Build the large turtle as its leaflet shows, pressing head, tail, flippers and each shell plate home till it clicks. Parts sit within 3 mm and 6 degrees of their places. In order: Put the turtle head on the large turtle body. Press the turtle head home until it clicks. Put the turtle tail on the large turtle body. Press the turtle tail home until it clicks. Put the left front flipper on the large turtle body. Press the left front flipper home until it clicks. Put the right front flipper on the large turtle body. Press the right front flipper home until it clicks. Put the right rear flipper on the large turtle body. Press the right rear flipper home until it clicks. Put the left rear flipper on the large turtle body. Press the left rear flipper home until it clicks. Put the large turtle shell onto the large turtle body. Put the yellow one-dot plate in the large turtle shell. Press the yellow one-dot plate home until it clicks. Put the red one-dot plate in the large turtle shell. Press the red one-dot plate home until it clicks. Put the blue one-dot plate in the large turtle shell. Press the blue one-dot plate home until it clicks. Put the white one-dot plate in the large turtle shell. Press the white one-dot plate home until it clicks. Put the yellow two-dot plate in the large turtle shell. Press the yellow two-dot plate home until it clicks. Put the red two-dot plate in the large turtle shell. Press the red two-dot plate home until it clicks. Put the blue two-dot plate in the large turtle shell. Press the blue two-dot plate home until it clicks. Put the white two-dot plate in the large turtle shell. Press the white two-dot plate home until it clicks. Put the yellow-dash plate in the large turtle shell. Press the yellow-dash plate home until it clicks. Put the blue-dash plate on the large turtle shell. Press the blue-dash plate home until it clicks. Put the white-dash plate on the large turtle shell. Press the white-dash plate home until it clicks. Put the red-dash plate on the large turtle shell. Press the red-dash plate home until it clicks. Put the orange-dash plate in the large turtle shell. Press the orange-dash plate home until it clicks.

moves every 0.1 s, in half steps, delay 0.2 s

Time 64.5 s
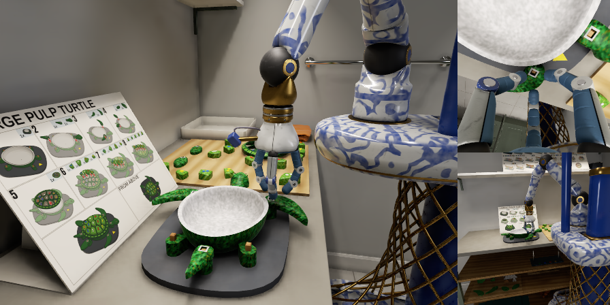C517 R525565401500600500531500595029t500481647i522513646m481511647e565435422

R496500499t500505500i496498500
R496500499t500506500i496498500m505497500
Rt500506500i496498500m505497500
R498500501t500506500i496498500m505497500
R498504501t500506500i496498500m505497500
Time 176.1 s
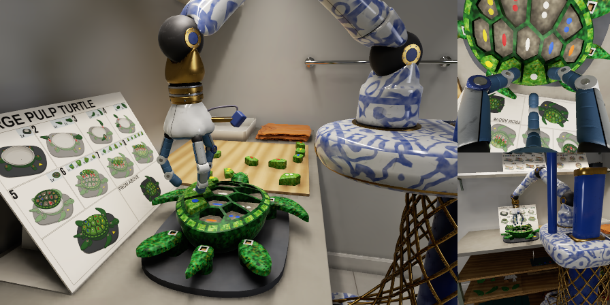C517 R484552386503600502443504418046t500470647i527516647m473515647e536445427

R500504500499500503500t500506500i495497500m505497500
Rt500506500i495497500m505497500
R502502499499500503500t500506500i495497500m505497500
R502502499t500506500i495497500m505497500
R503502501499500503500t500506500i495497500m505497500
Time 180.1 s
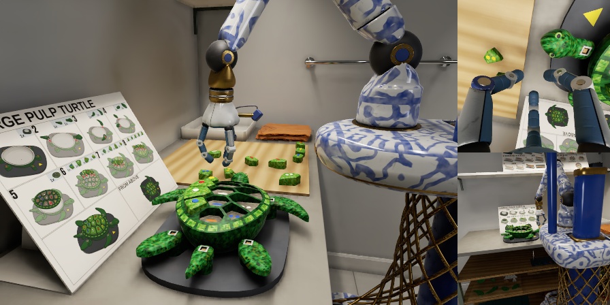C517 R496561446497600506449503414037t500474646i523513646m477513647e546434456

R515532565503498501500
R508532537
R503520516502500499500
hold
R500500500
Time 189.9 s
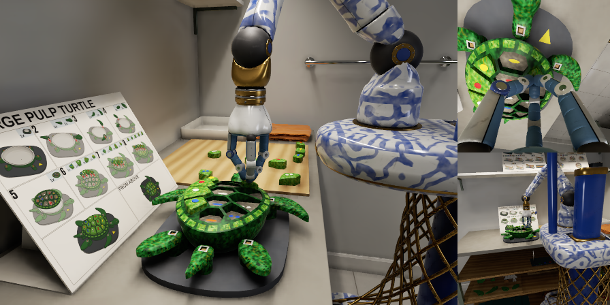C517 R510556400498600500588501452000t500493646i505502647m495504646e543436448

hold
R500496500
hold
hold
hold
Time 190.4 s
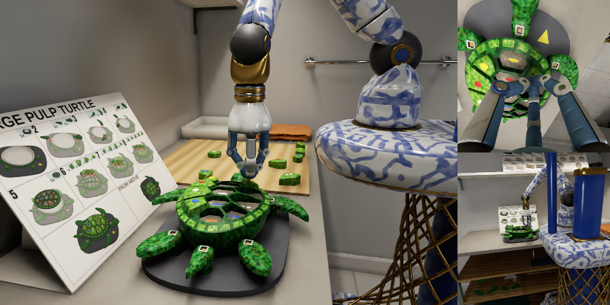C517 R511555400500600500588500452000t500494646i505502647m495503645e543435448

R502484506t500520485i471484473m525485477
R505468515500502500500t500502494i490495489m507495491
R511470534498512501500t500484499i515510498m483509500
R520486555497526499500t500478501i524515500m474514502
R528502579497548497500t500478503i524516503
R533512596497568497500t500484502i516510502
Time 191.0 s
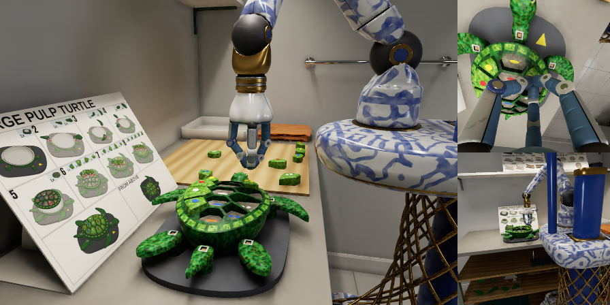C517 R512550405500600500585500447007t500487643i509504644m490505643e550431453

R535518600499578496500m494504501
R532518593498582494500
R530518587498582494500
R529518583498582494500
R528518581500582494500i500499500m501500499
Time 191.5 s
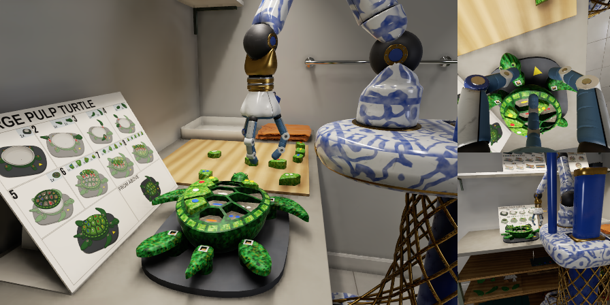C517 R520554429502600496536496407052t500466646i529517647m470517647e559425460

R528516579499580492500
R528516579499580492500m501500500
R528516581499582492500
R528518581501582491500
R527518584501582491500
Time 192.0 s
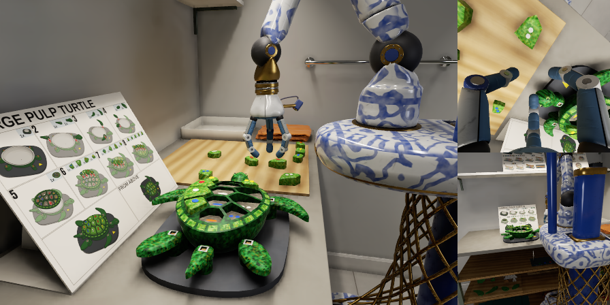C517 R527558450504600492463494407052t500466646i530517647m471517646e563425466

R530518587501580489500
R533520595501580489500
R534524598501576489500
R533526596501568489500
R525530572502546493500
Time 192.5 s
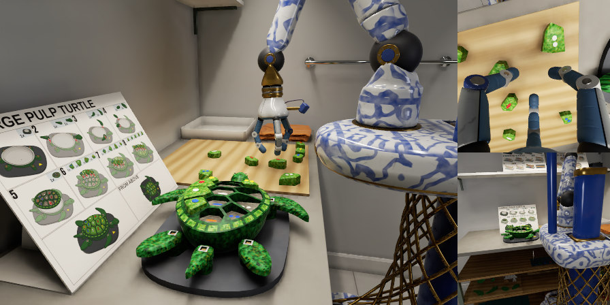C517 R534563471505599489414499450052t500466646i530517647m471517647e565427474

R516534543503522497500
R506522519
hold
R500500500
R499500498500500500500
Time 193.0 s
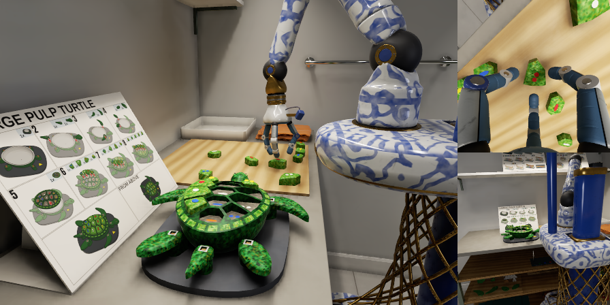C517 R539570487506599487401504483052t500466646i530517647m471517647e564432484

R499502498
R497512497500506500500
R494524496500512500500
R495530497500510500500
R497530499500506500500
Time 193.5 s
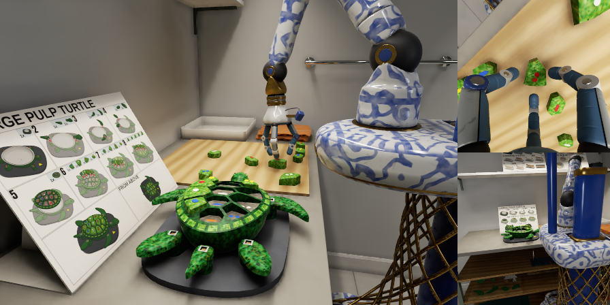C517 R539572486506599487401504486052t500466646i530517647m471517647e562434484

R500518500
hold
R500500500
hold
Rt500502500i498499500m503498500
Rt500507500i493496500m508495500
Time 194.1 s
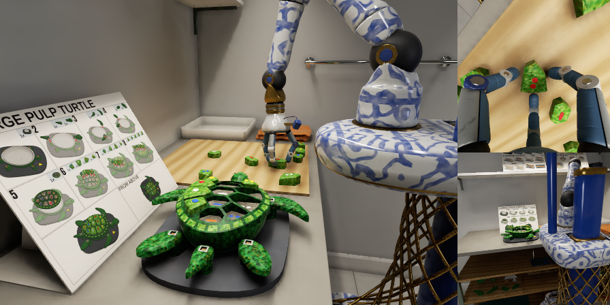C517 R538577486505599487401504490052t500466646i530517647m471517647e559437486

Rt500511500i490495500m509494500
Rt500502500i496498499m504497499
Rt500499500i499500500m502499500
Rt500502499i496498498m505497498
Rt500507498i492495497m509495497
Rt500508498i491495497m509495496
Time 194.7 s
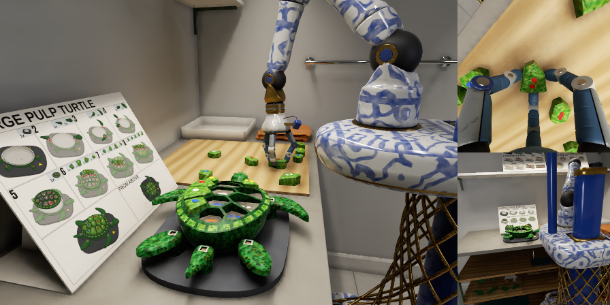C517 R538577486505599487401504490039t500471646i524514646m477513647e559437486

R499496498m507496497
R498480494i492494497m504498498
R498460486500502500500
R492450469502512499500i493493497
R485454446504526499500
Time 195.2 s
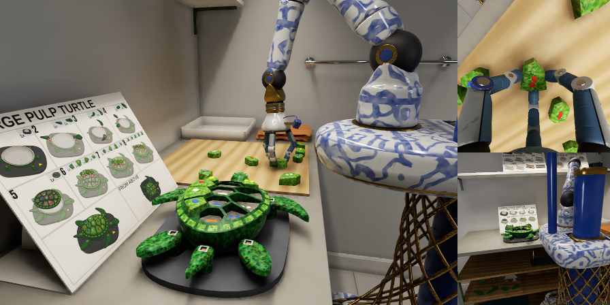C517 R538575486505599487401504490034t500473646i522514646m481511645e560436485

R476460419506544498500
R470466400506560498500
R469470390506570498500
R467472386506578498500
R468472388506582500500
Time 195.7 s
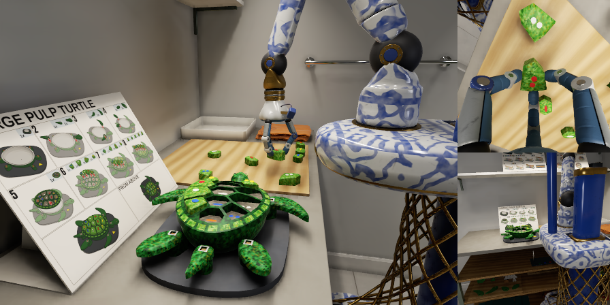C517 R533563467502599490403504526034t500473646i522514646m481511645e561425463

R469472392505582503500
R470474394503582503500
R470474394503582503500i493492497m504499499
R468474395501584504500
R469474392500582506500
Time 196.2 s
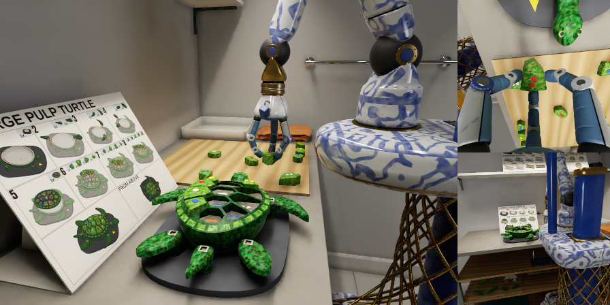C517 R525556438496600495446501584034t500473646i522514646m481511645e565421437

R468474388500582506500
R467472386500580506500
R467472385499576509500
R469476390497566509500
R474490407498552507500t500507498i493493497m502499500
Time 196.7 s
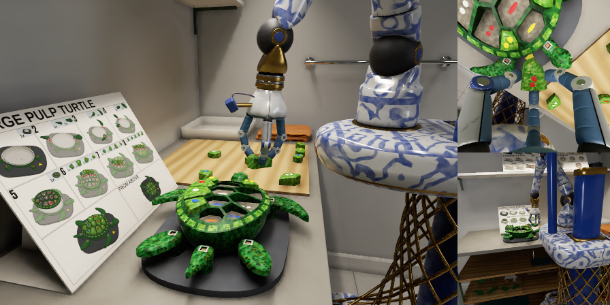C517 R517549410490599501515500599034t500473646i523513646m482511645e573423416

R479506429497536505500
R488526458497520503500
R496536480499508503500
R498528494t500506498i494493497m501499499
Rt500505499i496494498
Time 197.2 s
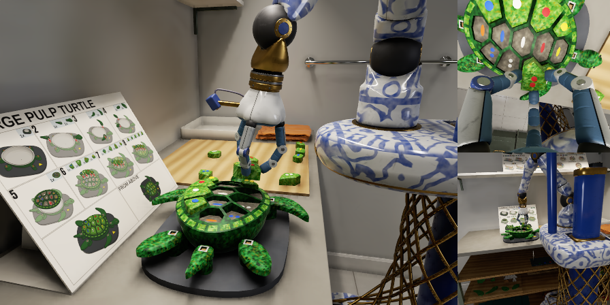C517 R512550391486599504548503587034t500473646i523513646m481511646e573429402

hold
Rt500505498i495494498
R503500501499500498500
R507502502496504493500i494494497
R511504503492506488500
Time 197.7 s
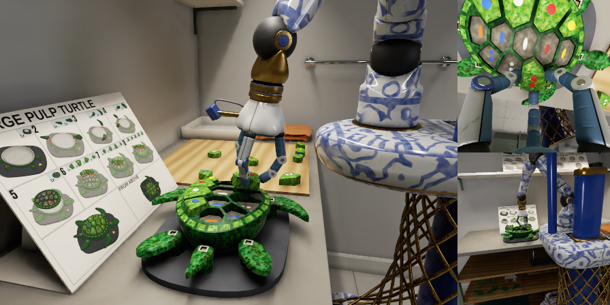C517 R512553391486599504549504587035t500472647i523513646m481511646e572430402

R507512502
R503518501497502497500m501500500
R497514499
R496508499
hold
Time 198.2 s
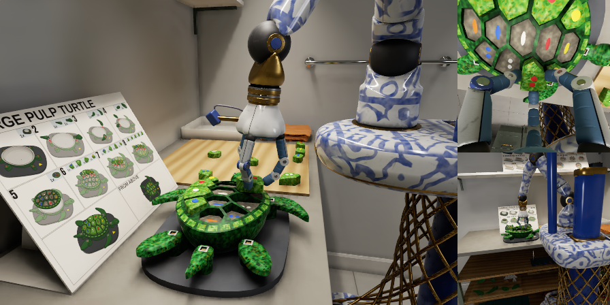C517 R513556391492600500552504586035t500472646i523513646m481511646e568431403

hold
hold
Rt500503499i497497499m501500500
Rt500499500i499500500m501500500
Ri501500500m499501500
Rt500498500i502500500m498501500
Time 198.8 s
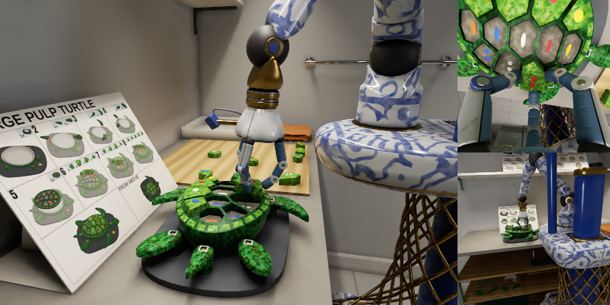C517 R513556391492600500552504586036t500472646i523514646m480511646e568431403

Rt500498500i502501500m497502500
Rt500497500i503501500m497502500
hold
Rt500499500m495503500
hold
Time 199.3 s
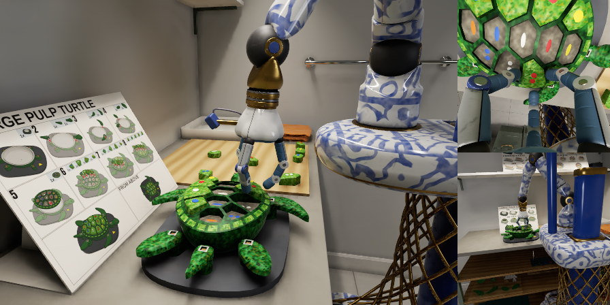C517 R513556391492600500552504586043t500468647i526515647m477513646e568431403

hold
R500494500
R500486500
R500484500
hold
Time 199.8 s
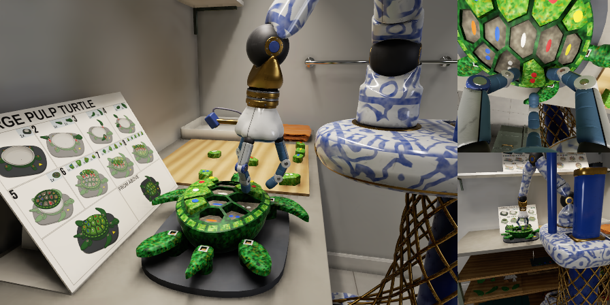C517 R513555391492600500552504586047t500468647i527516647m473516646e569430404

hold
hold
R498492501499500498500t500505500i496497500m503498500
R498484501501500496500
R496488499501500496500t500505500i496497500m503498500
R497498499501500496500t500505500i495498500m504498500
